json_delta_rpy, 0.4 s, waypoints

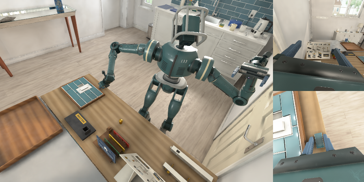R 298 -548 19, -17 -56 -81, -95 30 -1, 33. L 323 380 548, 95 -32 -7, -32 -93 -18, 110. Base. Camera 1057 99 936, -66 -26 -70, -45 89 9

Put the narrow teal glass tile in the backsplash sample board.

{"right": {"position": {"x": 0.0, "y": -0.3, "z": 1.1}, "rotation": {"roll": 0.0, "pitch": 0.0, "yaw": 0.5}, "grip": 0.15}, "left": {"position": {"x": 0.4, "y": -0.1, "z": -0.2}}, "base": {"forward": 0.0, "left": 0.1, "turn_left": 0.0}}
